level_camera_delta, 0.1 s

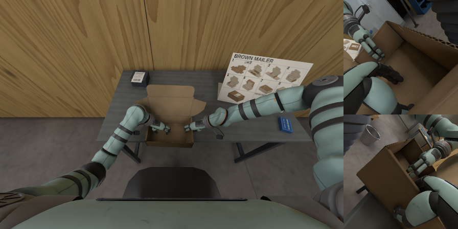R 117 599 285, -8 99 11, -100 -8 3, 20, tips 12 38 99, 16 70 105, 3 70 106. L -63 612 285, 1 100 0, -100 1 4, 51, tips 12 -15 103, 18 -75 105, 3 -82 105. Base. Head 0 53. Camera 1427, 0 83 56, 100 0 0

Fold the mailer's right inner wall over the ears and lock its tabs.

R503508499499501496486t502500499i501479496m501485497 L501515499499500500508t500511501i500501500m500507500 B500500500
